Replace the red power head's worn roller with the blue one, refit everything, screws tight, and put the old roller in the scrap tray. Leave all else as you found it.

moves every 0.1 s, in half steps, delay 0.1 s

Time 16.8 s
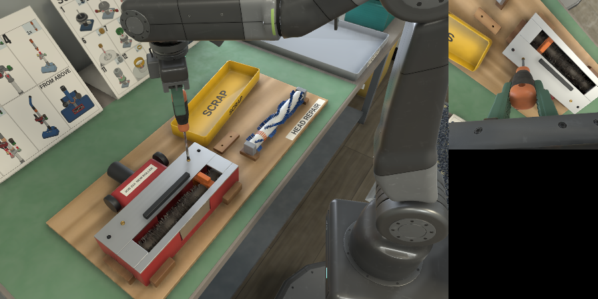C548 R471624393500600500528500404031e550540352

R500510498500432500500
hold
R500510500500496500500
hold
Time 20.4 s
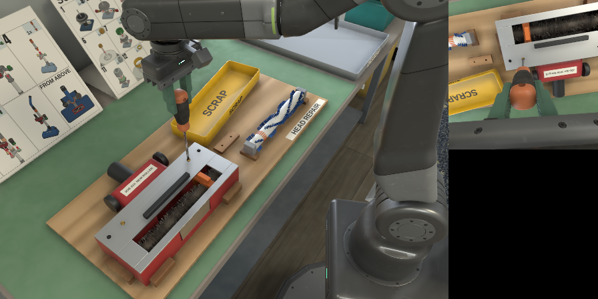C548 R471624393500600500442499419031e550540352

R500506498502380500500
R500506500502380500500
R500506500502382500500
R502506500502382500500
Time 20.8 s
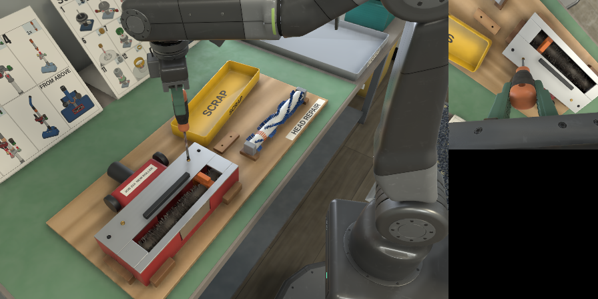C548 R471623393500600500526500403031e550540352

R502506498502380500500
R502506498502380500500
R502506500502380500500
R502506500500382500500
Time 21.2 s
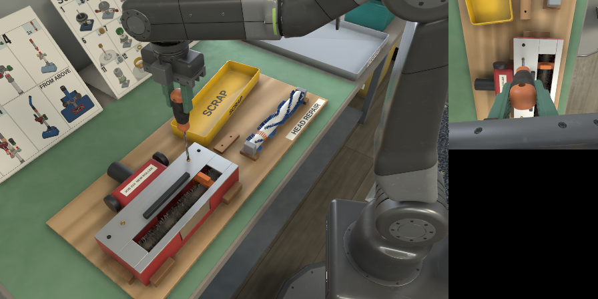C548 R471623393500600500591500459031e551540352

R502506500500382500500
R502506500502380500500
R502506500502380500500
R502506500500382500500
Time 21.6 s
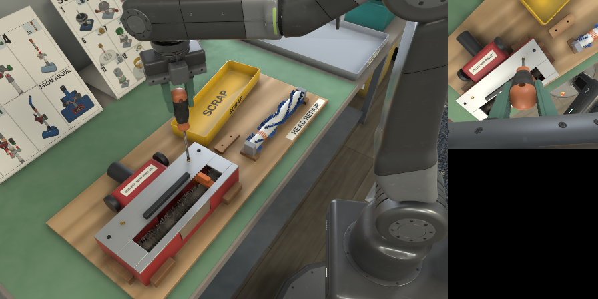C548 R471623393500600500590500544031e551540352

R502506500500390500500
R502506500500430500500
R502506500500472500500
hold
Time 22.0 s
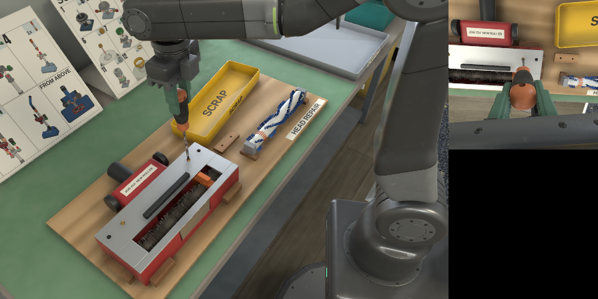C548 R472623393500600500547501588031e551540352

hold
R500498498502506500500
R500490498502518500500
R500488498500556500500
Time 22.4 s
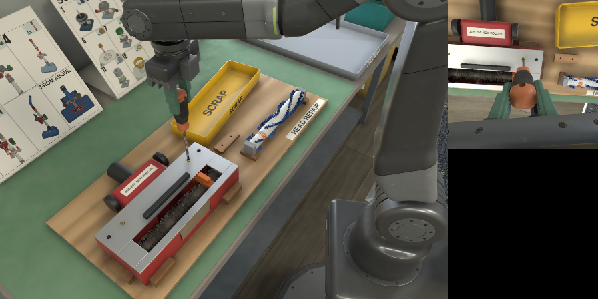C548 R471623393500600500549500587031e551540352

R502494498500594500500
R502498500500612500500
R500498500500616500500
R500498498500616500500
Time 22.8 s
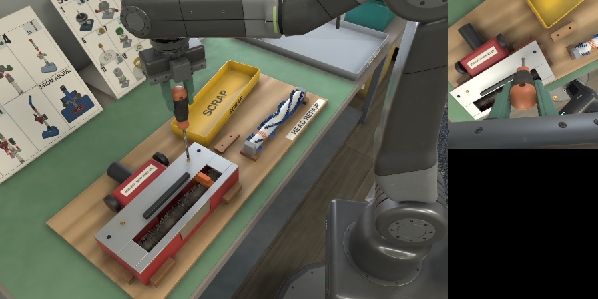C548 R471622393500600500594500535031e551540352

R500500498500616500500
R500500500500616500500
R502498500500618500500
R502498500500618500500
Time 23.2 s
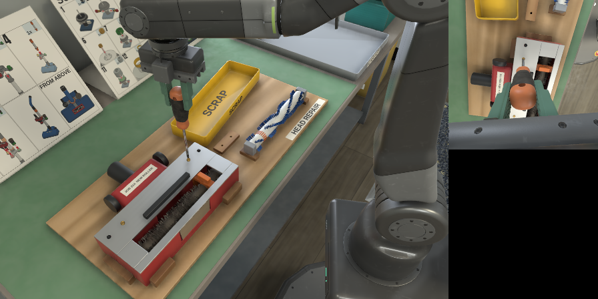C548 R471622393500600500587500451031e551540352

R502498500500616500500
R500500500500616500500
R500500500500616502500
R502498500500616502500
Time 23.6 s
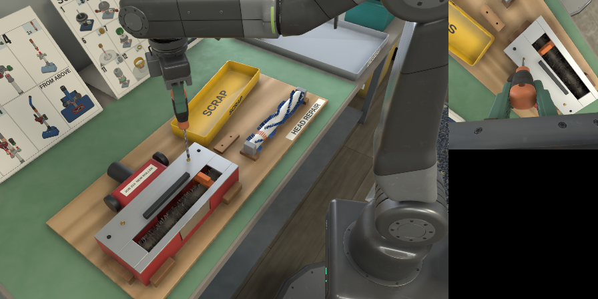C548 R471622393500600500517500401031e551540352

R504498500500616500500
R502498500500616500500
R502500500500618500500
R502498500500618500500
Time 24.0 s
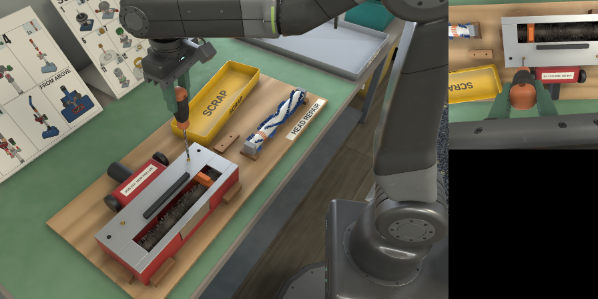C548 R471622393500600500435501424031e551540352

R504498500500616502500
R502498498500616502500
R504500498500616500500
R502500498500616500500
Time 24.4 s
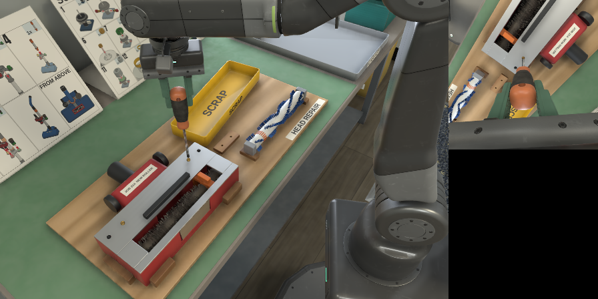C548 R471622393500600500400500502031e551540352

R502500498500608502500
R502506498500568502500
R502512500500516500500
R502510500500456500500
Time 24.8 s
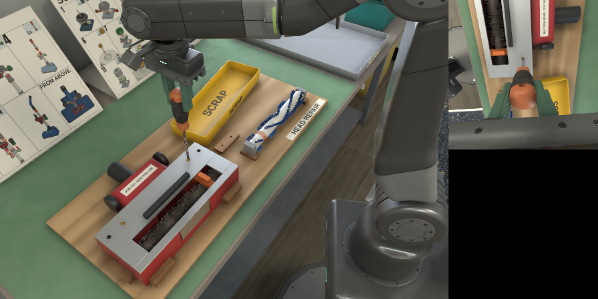C548 R471623393500600500420500559031e551540352

R502508500500408500500
R500506500502386500500
R500506500502380498500
R500506500502380498500
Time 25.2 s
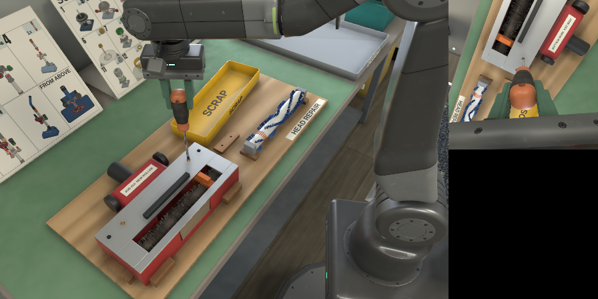C548 R471623393500600500400500497031e551540352

R500506500502380500500
R500506500502380500500
R500506500502380500500
R500506498502380498500
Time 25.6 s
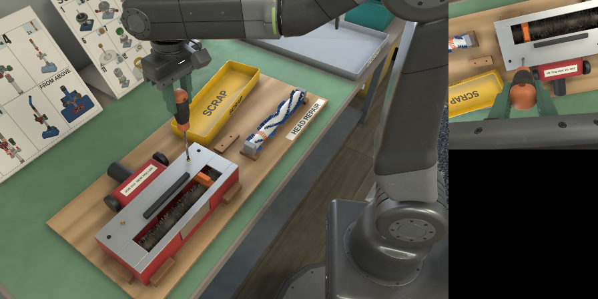C548 R471623393499600500440499420031e551540352

R500506498502380500500
R500506500502380500500
R502506500502382500500
R502506500502382500500
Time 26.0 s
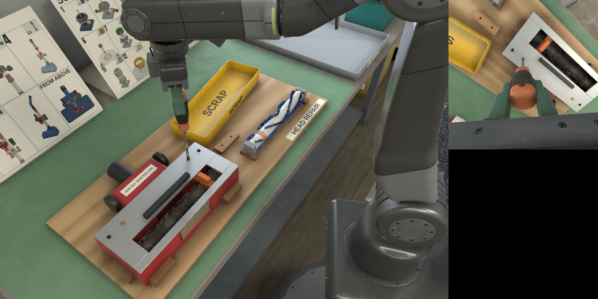C548 R471623393500600500524500403031e550540352

R502506498502380500500
R500506498502380500500
R500506500502380500500
R502506500500380500500
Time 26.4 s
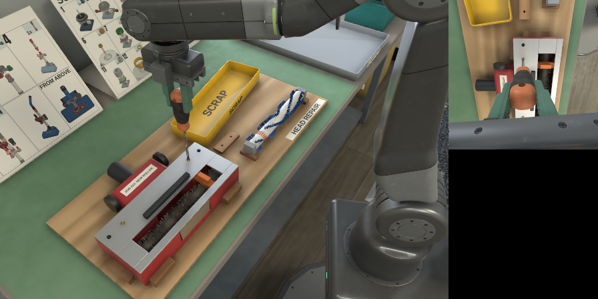C548 R471623393500600500590500457031e551540352

R502506500500380500500
R502506500502380500500
R502506500502380500500
R502506500500380500500
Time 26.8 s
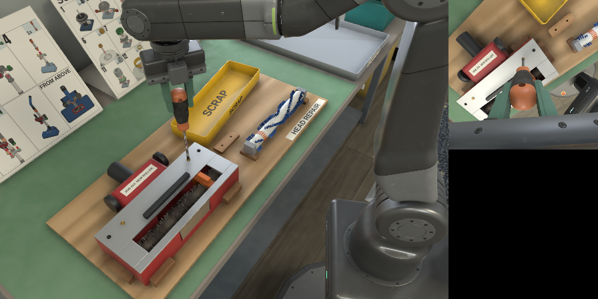C548 R471623393500600500590500543031e551540352

R502506500500388500500
R502506500500430500500
R502506500500474500500
hold
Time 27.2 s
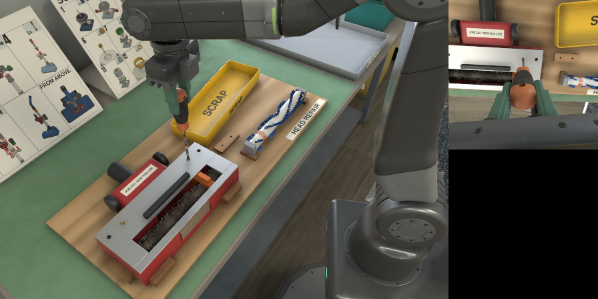C548 R471623393500600500547500588031e551540352

hold
R502498498500504500500
R502490498500518500500
R500490498500556500500
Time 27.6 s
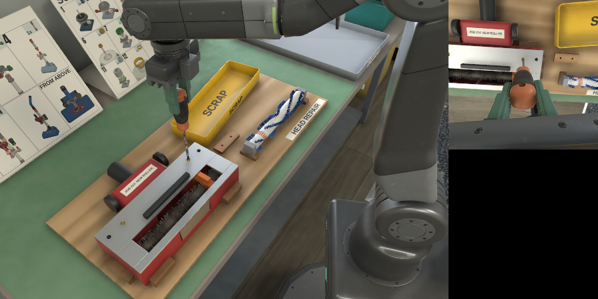C548 R471623393500600500550500587031e551540352

R500494498500594500500
R500498498500612500500
R500498498500616500500
R502498500500618500500
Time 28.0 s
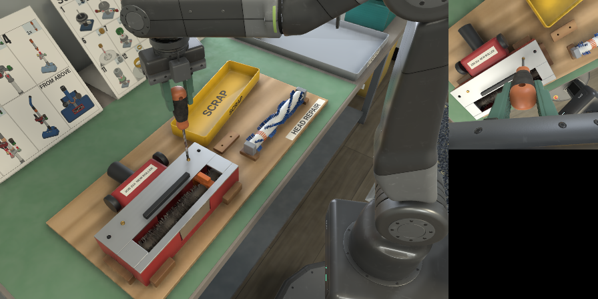C548 R471622393500600500594500534031e551540352

R502498500500618500500
R500498500500616500500
R500500500500616500500
R500500500500616500500
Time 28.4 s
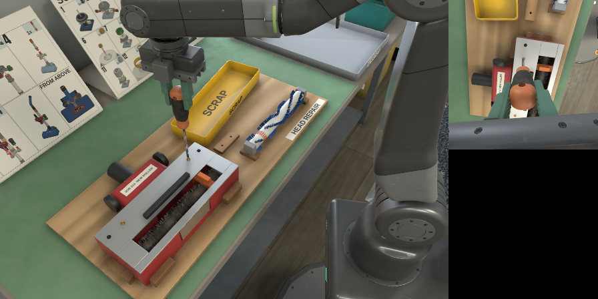C548 R471622393500600500586500449031e551540352

R502498500500616500500
R502498500500616500500
R502498500500618500500
R502500500498618500500
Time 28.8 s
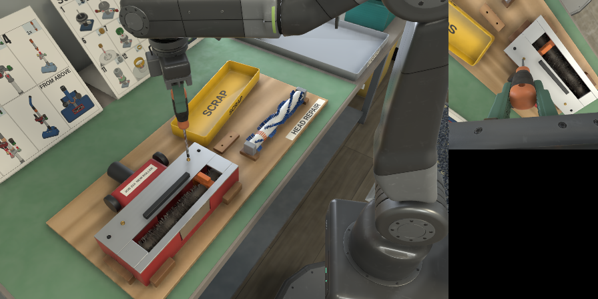C548 R471622393500600500516500401031e551540352

R502500500500616500500
R502498500500616500500
R502498498500616502500
R502498500500616502500
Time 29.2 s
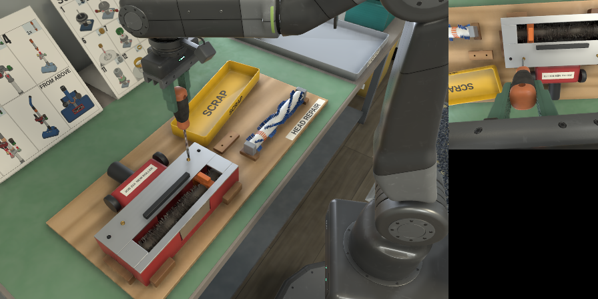C548 R471622393500600500434500425031e551540352

R502498500500616500500
R504500500500618500500
R504500498500618500500
R504498498500616500500
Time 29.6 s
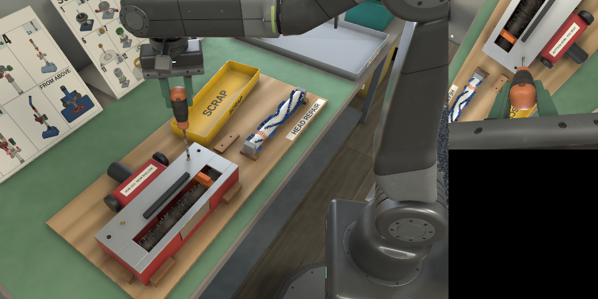C548 R471622393500600500400500503031e551540352

R502500498500608500500
R502506498500568502500
R502514498500516502500
R502510500500454500500
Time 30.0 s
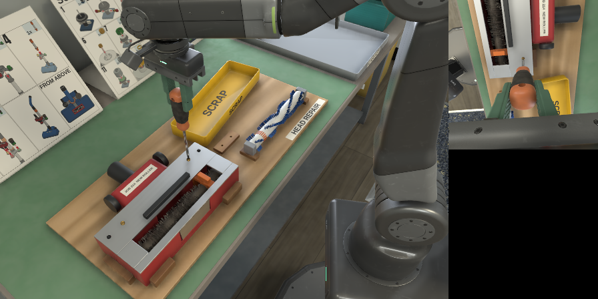C548 R471623393500600500420500560031e551540352

R500506500500406498500
R500506500502386498500
R500506500502380500500
R500506500502380500500
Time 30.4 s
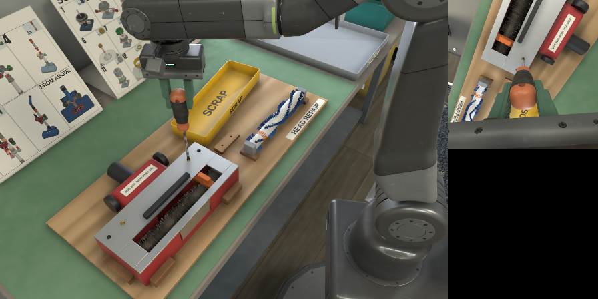C548 R471623393500600500400500498031e551540352

R500506500502380498500
R500506500502380498500
R500506500502380500500
R500506500502380500500
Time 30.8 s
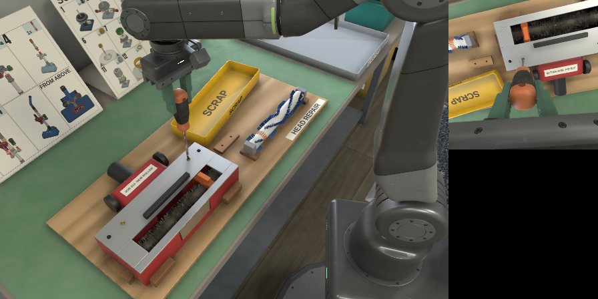C548 R471623393500600500439500421031e550540352

R500506498502380500500
R500506498502380500500
R502506498502380500500
R502506500502380500500
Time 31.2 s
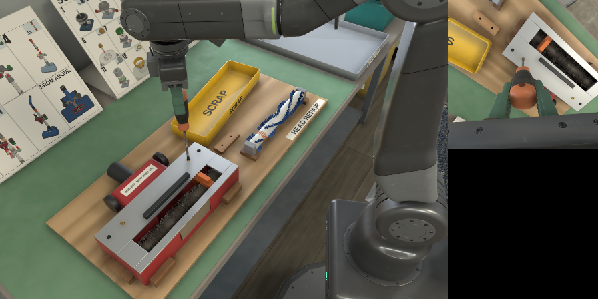C548 R471623393500600500523500403031e550540352

R502506500502378500500
R502506500502378500500
R502506500502380500500
R502506500502380500500
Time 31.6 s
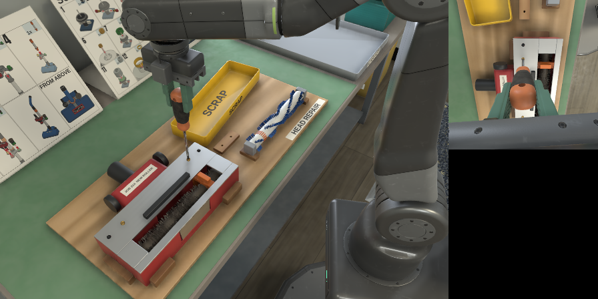C548 R471623393500600500590500457031e551540352

R502506500502380500500
R502506500502380500500
R502506500502380500500
R502506500500380500500
